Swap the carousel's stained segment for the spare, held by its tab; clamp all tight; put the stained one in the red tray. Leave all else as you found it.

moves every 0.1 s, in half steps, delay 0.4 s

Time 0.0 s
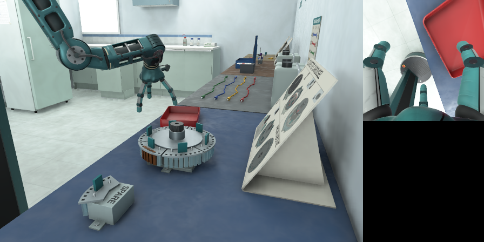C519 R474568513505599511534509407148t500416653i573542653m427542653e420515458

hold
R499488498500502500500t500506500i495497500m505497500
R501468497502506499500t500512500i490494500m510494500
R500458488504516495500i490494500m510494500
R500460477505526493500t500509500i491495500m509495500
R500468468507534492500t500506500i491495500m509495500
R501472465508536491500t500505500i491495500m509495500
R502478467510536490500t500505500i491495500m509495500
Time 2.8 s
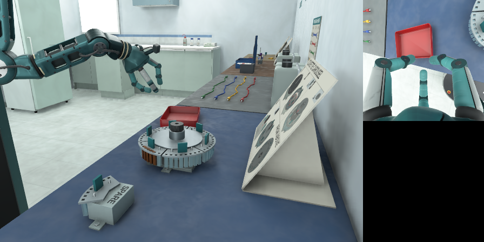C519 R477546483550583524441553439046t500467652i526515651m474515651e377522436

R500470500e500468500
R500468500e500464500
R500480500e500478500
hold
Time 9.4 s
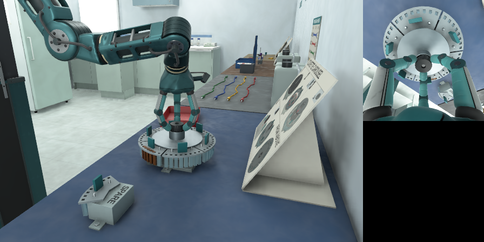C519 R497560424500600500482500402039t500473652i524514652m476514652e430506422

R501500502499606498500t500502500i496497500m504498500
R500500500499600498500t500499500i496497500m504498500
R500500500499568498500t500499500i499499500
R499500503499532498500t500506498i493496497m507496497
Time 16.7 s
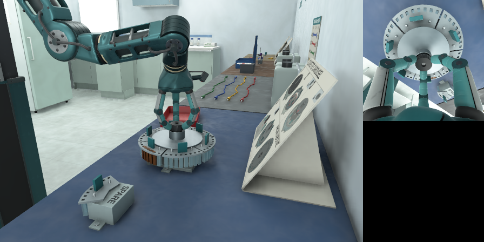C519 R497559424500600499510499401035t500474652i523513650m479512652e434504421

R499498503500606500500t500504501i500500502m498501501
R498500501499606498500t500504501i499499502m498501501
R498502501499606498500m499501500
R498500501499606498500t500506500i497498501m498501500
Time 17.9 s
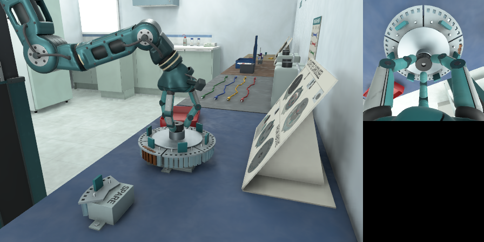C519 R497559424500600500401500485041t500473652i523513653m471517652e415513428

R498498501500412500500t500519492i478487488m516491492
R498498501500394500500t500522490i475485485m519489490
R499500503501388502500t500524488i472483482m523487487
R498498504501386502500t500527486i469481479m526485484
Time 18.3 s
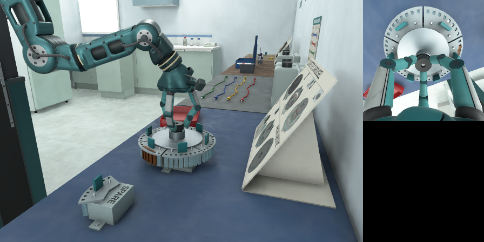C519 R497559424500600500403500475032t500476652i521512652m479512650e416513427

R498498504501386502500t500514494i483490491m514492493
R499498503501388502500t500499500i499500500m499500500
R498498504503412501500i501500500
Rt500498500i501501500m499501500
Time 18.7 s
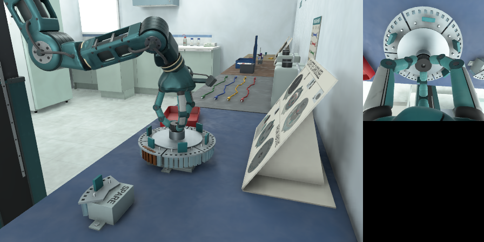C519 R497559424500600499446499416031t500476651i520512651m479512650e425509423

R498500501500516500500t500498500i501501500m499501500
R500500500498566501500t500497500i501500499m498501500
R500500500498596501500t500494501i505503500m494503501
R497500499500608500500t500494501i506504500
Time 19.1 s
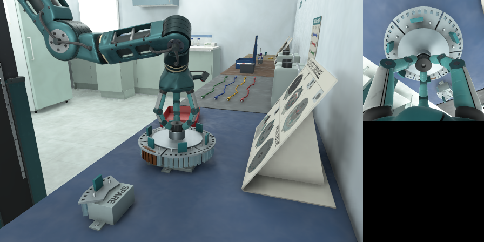C519 R497559424501600501511501401035t500475652i523513652m477513650e434503421

R497500499500610500500t500503501i501501501m500500502
R499500498499608498500t500505500i501500500m501499501
R500500500499606498500m502499501
R500502500499606498500t500506500i501501500m503498501
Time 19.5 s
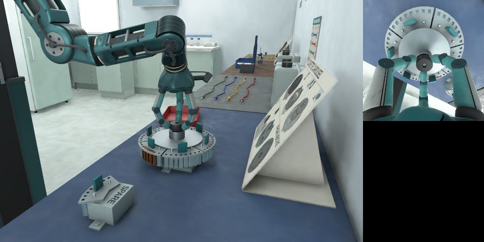C519 R497559425500600500465500406043t500471652i526515652m474515651e425509423

R501500502499584498500t500501500m503498501
R500500500499548498500m504498500
R499500498500520500500m505497500
R499500498500510500500m505497500
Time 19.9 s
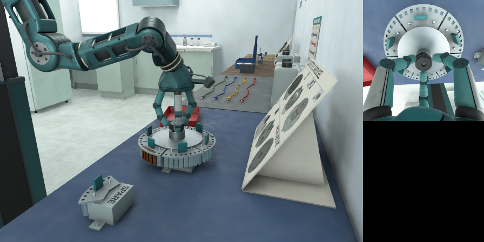C519 R497559424499600500409500458043t500473653i527516652m474515652e416513427

R499500498500482500500m505497500
R497500499498436501500t500502499m501499499
R497500499498400501500t500512496i487493496m512493494
R500500500500386500500t500523490i474485488m525486485
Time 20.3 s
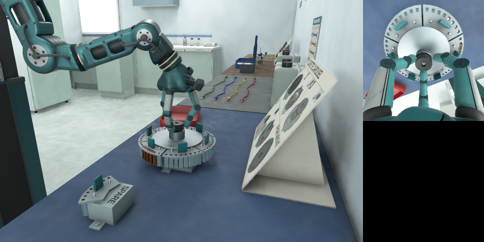C519 R497559424500600500401500489040t500473653i528516652m478513653e414513428

R502500499503386501500t500531483i464479478m534480475
R502500499503384501500i469482479
R502498499502386499500t500515493i484490492m518489490
R503498501502384499500t500499500i501500500m500500501
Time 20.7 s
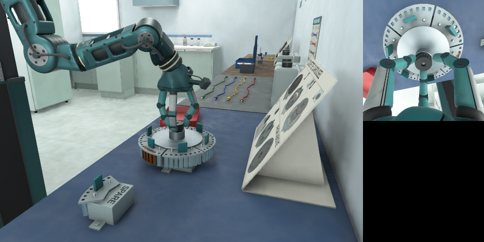C519 R497559425500600499417499445033t500475652i524514651m481511652e419511426

R503498501503410501500t500498500i501501500m499501500
Rt500498500i502501500m498501500
R502500503501514502500t500498500i502501500m499501499
R501498502500564500500t500497500i503501500m499501499
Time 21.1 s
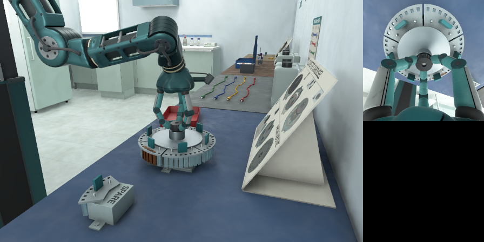C519 R496559424501600499482499402031t500476652i523513651m482510652e431506422

R500498500500594500500t500493501i506503501m493504500
R498500501500604500500i504502501m492505500
R498500501500608500500t500504500i498499501m498501500
R498500501499608498500t500505500i497498501m499500500
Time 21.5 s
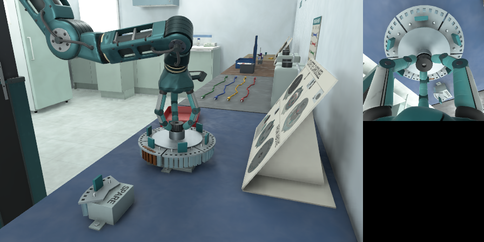C519 R497559424500600500499500400038t500473652i525515651m478513652e431505421

R499500503499606498500t500506499i496498500m499500500
R498500501499606498500t500505500i496498500
R500500500499584498500t500501500i495497500m499501500
R500500500499544498500
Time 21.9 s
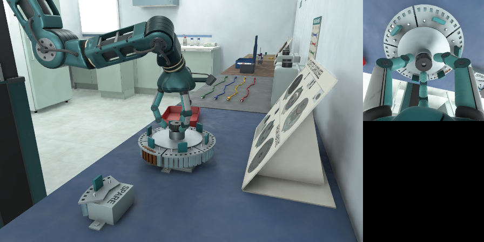C519 R497559424499600500432500427046t500471653i528516652m472516652e420511425

R500500500500512500500t500500499i496498500
Rt500506498i494497498m506497499
Rt500514495i485491493m515491495
Rt500516494i483490491m517490493
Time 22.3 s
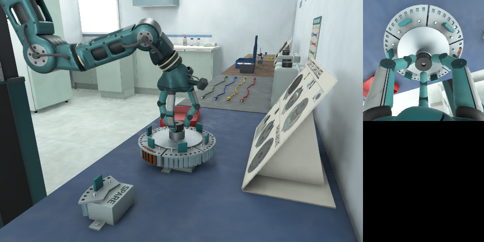C519 R497559424500600500401500483041t500474653i523513653m472516652e415513428

R498500501500494500500t500517493i480488489m517490492
R497500502500462500500t500520491i477486486m517490491
R497500502501426502500t500522489i474485484m520489489
R497500502501400502500
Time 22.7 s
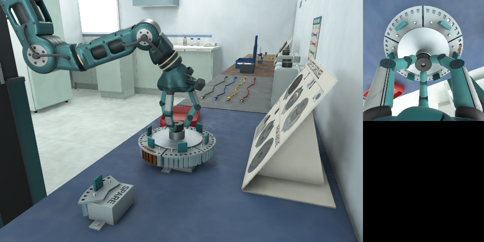C519 R497559424500600500401500485032t500476652i521512652m479512650e415513428

R497500502501390502500t500525487i471483481m522487487
R497500502500386500500t500527486i468481478m525485484
R497500502501386502500t500522489i474484483m521488488
R499498503501386502500t500508497i490494496m507496497
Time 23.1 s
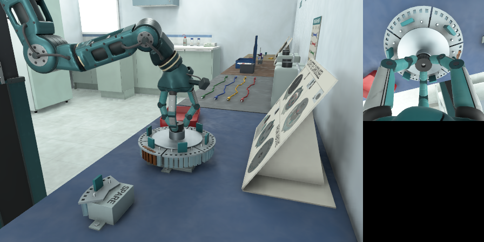C519 R497559424500600500412500453031t500476652i521512652m480512650e418512426

R499498503501394502500t500499500i501500500m499500500
R498498504503434501500t500498500m499501500
R499500503501486502500t500498500i501501500m499501500
R499500503501544502500t500497500i501501500m499501500
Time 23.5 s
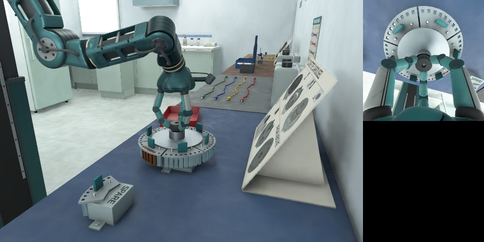C519 R497559424501600499473499404031t500477652i521512652m480512650e429506422

R498500501498584501500t500494500i505503499m495503500
R497500499500604500500t500494500i506503499m493504501
R499500498499608498500t500502501i501500500m498501502
R502500499499608498500t500504501i501501501
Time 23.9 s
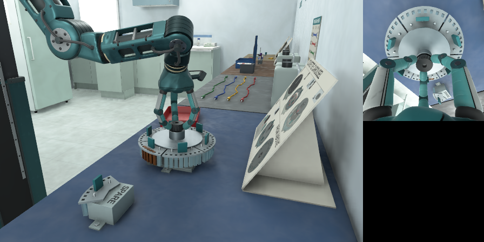C519 R497559424500600500507500400036t500474652i524514652m477513650e432505421

R500500500499608498500i501501500
R501500502499606498500t500505500i502501500m504498500
R501500502499600498500t500501499m504498500
R500498500499568498500t500501499m504498500
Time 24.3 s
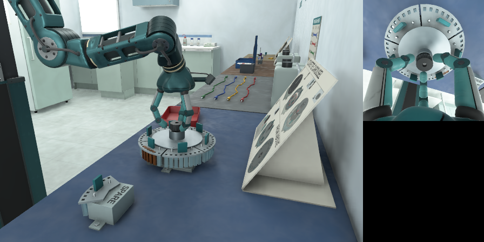C519 R497559424499600500439500421045t500471652i528516652m472516652e421511425

R499498498499532498500m504498500
R499500498500512500500m504498500
R499500498500500500500t500501500m504498500
R499500498500460500500m504498500
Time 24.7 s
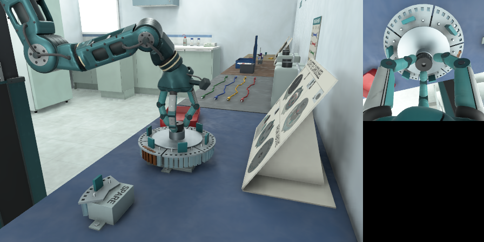C519 R497559425500600500402500480042t500473653i529517652m476514652e415513428

R498500501500416500500t500504499i495497499m505497498
R500500500500392500500t500514494i484491494m515491492
R502500499500386500500t500522490i474485488m524486485
R502500496500386500500t500528485i470482481m531482476
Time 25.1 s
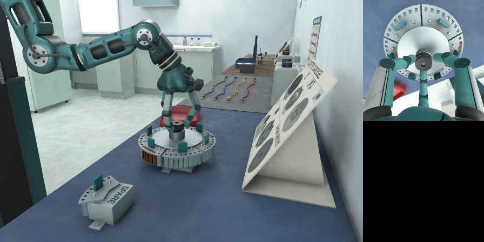C519 R497559424500600500401500485040t500473653i529517652m480512653e415513428

R503498498503384501500t500521490i476486487m526485483
R503498498503384501500t500507497i492495497m509495496
R504496500503394501500t500498501i501501501m499500501
R504496502503434501500t500498500i502501500m498501500
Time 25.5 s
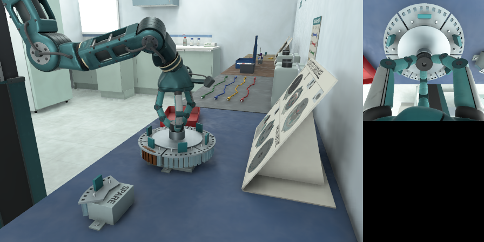C519 R496559425500600499437499422031t500476651i524514651m483510651e423510424

R504498502500484500500t500497500i502501500
R501500502500540500500t500497500i503501500m499501499
R501500502500582500500t500494500i505503500m495503499
R498500501500602500500t500495501i504503501m492505500
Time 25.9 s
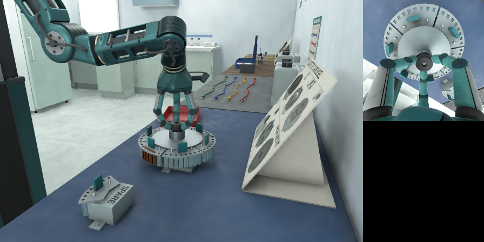C519 R496559424500600500507500400034t500475652i524514651m481511652e434504421

R498498501500606500500t500502501i500500502m498501501
R498500501500606500500i498499501m498501501
R501500502499606498500t500505500i497498501m499500501
R501500502499606498500t500506500i496497500
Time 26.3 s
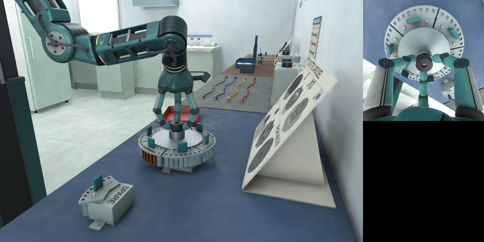C519 R497559424500600500473500404043t500470652i528516651m477513651e427508423

R498500501501600497500t500506500i496498500
R498500501501564497500t500501500i495497500
R499500498500524500500t500500499i495497500
Rt500508497i493496497m508495497
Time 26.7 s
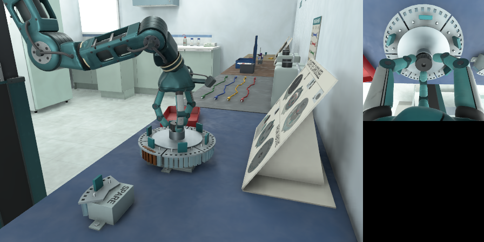C519 R497559424500600500414499449043t500473653i527516653m473515653e417512427

Rt500520491i481489490m521488490
R498500501500500500500t500522491i479488489m523487489
Rt500523489i478487487m519489490
R497500502500480500500t500524489i476486486m519489490
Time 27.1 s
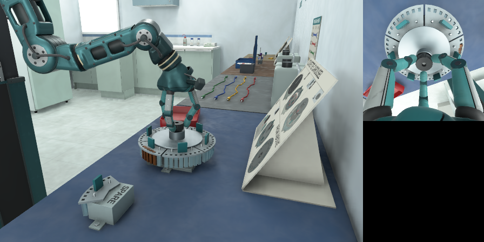C519 R497559424500600500401500485040t500474653i524514653m473516653e415513428

R496500500498442501500t500527487i473484483m522487487
R496500500499412503500t500529485i470482480m525485485
R497500499501394502500t500532483i467480477m528484482
R497500499501388502500i467480477
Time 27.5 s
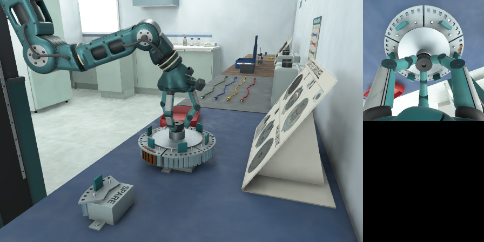C519 R497559424501600500401501484032t500476652i522513652m480511650e415513428

R498500501501384502500i467480477
R498500501501384502500t500517493i482489491m515491493
R498498501503386501500t500499500i499500500m501500500
R498498501503414501500i501500500m499500500
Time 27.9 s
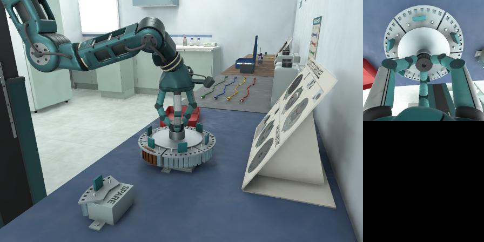C519 R497559424500600499430500429031t500477652i522513652m481511650e421510424

Rt500498500i501500500m499501500
R499500503498514501500t500498500i501500500m499501500
R501500502498564501500t500497500i501501500m498501500
R500500500500596500500t500493500i505503500m493504501
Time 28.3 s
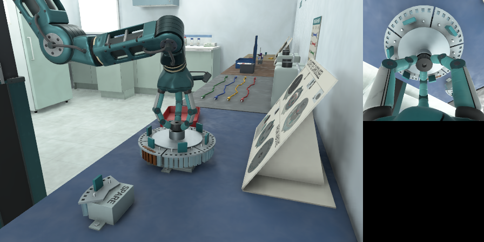C519 R497559424501600500502500400034t500475653i523513652m480512651e433504421

R500500500500608500500i506503499m492505501
R500500500500608500500t500506500i496498500m501499502
R500500500499606498500t500506499i496498500m502499501
R500500500499606498500t500506500i496498501
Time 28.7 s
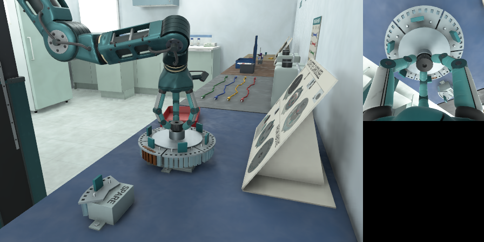C519 R497559424500600500483500401039t500473653i525515653m478513651e428507422

R498500501499606498500i496498500m504497500
R500498500499586498500t500501500i496497500
R500500500499548498500i495497499m504498500
R500500500499520498500i499500499m504497500
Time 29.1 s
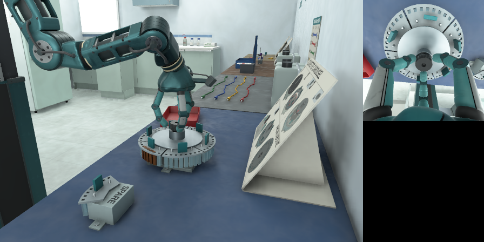C519 R497559424499600500419499441039t500474653i525514652m475514652e418512426

R498500501500510500500m504497500
R498500501500482500500t500508497i492495497m507496497
R498500501500436500500t500519492i478487489m519489489
R499500498500402500500t500525488i472483484m525486484
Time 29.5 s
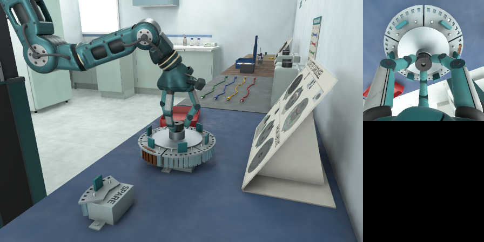C519 R497559424500600500401500487036t500473653i523513653m479512653e414513429

R502500499501388502500t500525488i471483483m525486484
R502498499501386502500t500527487i468481480m527484482
R502498499502386499500t500529484i465479476m530483478
R503498501502388499500t500515494i481489491m516491491
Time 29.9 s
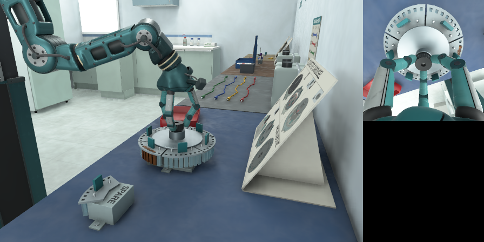C519 R497559425500600499408500462032t500474653i522513652m482511652e417512427

R503498501500386500500t500499500i499500500m500500501
R502498503501412502500i501500500m499501500
Rt500498500i501501500m499501500
R502500503501516502500t500498500i501501500m499501499
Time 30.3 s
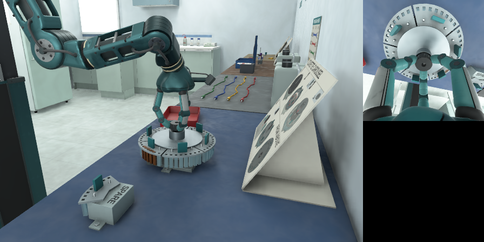C519 R496559424501600500464500407031t500476652i522513652m482510651e427508422

R501500502498566501500t500497500i501501499m499501499
R498500501498596501500t500494500i505503500m493504500
R498500501500606500500i504502500m492505500
R498500501500608500500t500505500i496498500m498501501
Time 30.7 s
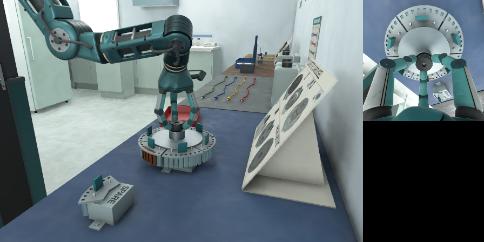C519 R497559424500600500511500401037t500474652i525514653m479512652e433504421

R500500500499606498500t500505500i496498500m499500500
R500500500499606498500t500505500i496497500m499500500
R498500501499606498500t500505500i496497500
R498500501499584498500t500505498i494496498m507496498
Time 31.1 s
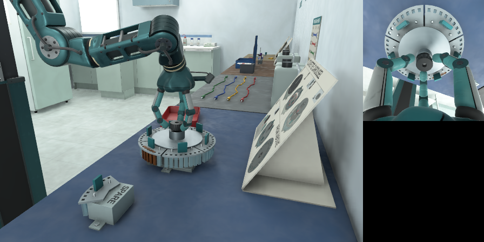C519 R497559424499600500447500415048t500468652i528516652m472516652e422510424

R500500500499544498500t500517493i480489490m522488491
R500500500500512500500t500526486i468482479m533481481
R498500501t500528484i466480475m530483480
Rt500522489i472484483m521488488
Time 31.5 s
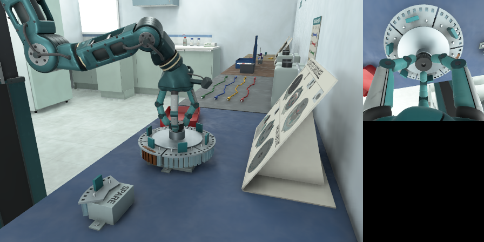C519 R497558424500600500403500474041t500474653i523514653m472516652e415513428

R498498501500480500500t500519491i476486486m517490491
R496498500500442500500
R496498500501410502500t500520490i475485484m519489489
R497498499501394502500i475485485
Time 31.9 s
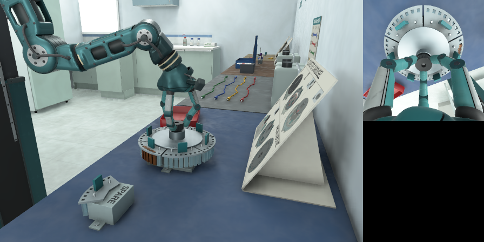C519 R497559424500600500401500485030t500476651i521512651m481511649e414513428

R497498499500388500500t500523488i472483482m523487487
R498498501500386500500t500526487i469481479m526485484
R498498501501386502500t500514494i483490491m514492493
R498498501501388502500t500499500i499500500m500500501
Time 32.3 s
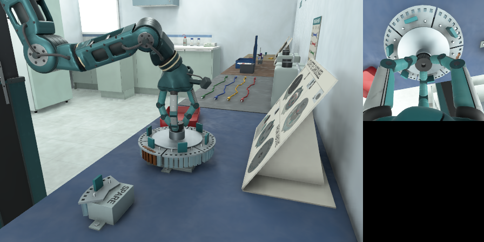C519 R497559424500600500417500444031t500476651i521512651m481511649e419511425

R498498501503414501500i501500500m499501500
Rt500498500i501501500m499501500
R499500503500514500500t500498500i501500500m499501500
R500500500498566501500t500497500i501501500m498501500
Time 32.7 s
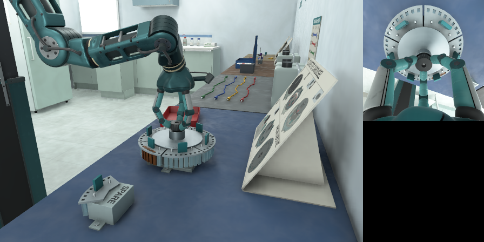C519 R497559424500600500483500401031t500476651i522513652m481511650e431506421

R498500501498596501500t500494500i504502500m494504501
R498500501500606500500i505503500m492505502
R500500500499608498500t500503501i501500500m500500502
R502500499499608498500t500503500i501500500m502499501
